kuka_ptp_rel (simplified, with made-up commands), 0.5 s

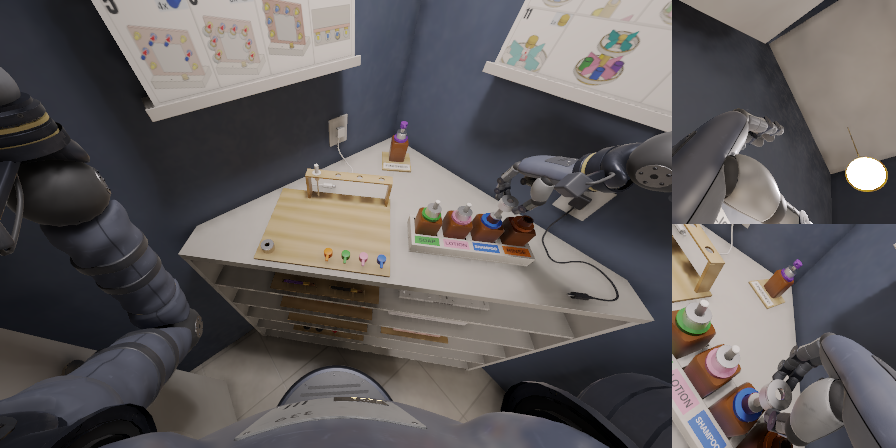R joints 123 96 -114 125 -104 61 -162, 455 -393 1037, 10 -6 -99, 97 23 8, 26, tips 15 25 124, 24 66 125, 6 64 125, -10 43 56, -22 42 51. L joints 31 13 7 141 -27 1 108, 344 219 1435, 32 -63 70, 20 -68 -71, 96, tips 15 12 123, 21 -106 124, 4 -106 125, -13 -107 122, -28 -104 102. Torso joints 687. Camera 126 -4 1392, 62 -3 -78, -4 -100 0

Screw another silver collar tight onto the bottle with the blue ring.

R: PTP_REL {A1 -1.10, A2 0.43, A3 -0.77, A4 0.64, A5 -2.02, A6 -1.72, A7 0.96}
R: GRIP(10.6)
